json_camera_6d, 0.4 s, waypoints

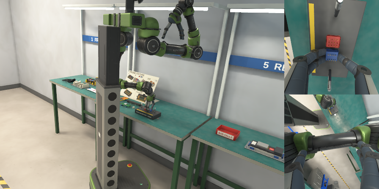R 206 -384 1388, -6 95 32, 90 -8 42, 126, tips 0 -75 146, 12 74 147, -12 74 147. L 69 134 1854, -6 94 33, 64 -21 74, 26, tips 0 22 145, 12 -21 146, -12 -21 146. Base. Camera 1572, 6 -95 -32
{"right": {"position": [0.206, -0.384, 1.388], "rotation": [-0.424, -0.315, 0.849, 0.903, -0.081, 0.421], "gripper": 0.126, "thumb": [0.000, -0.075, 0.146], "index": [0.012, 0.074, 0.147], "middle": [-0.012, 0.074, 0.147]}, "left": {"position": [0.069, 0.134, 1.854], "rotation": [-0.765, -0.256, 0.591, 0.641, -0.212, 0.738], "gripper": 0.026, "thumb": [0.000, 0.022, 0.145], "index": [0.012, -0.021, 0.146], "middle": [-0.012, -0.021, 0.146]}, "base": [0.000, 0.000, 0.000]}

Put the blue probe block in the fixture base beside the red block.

{"right": {"position": [0.206, -0.384, 1.389], "rotation": [-0.424, -0.315, 0.849, 0.903, -0.080, 0.421], "gripper": 0.126, "thumb": [0.000, -0.075, 0.146], "index": [0.012, 0.074, 0.147], "middle": [-0.012, 0.074, 0.147]}, "left": {"position": [0.069, 0.135, 1.855], "rotation": [-0.766, -0.257, 0.590, 0.640, -0.212, 0.738], "gripper": 0.029, "thumb": [0.000, 0.024, 0.145], "index": [0.012, -0.023, 0.146], "middle": [-0.012, -0.023, 0.146]}, "base": [0.000, 0.000, 0.000]}
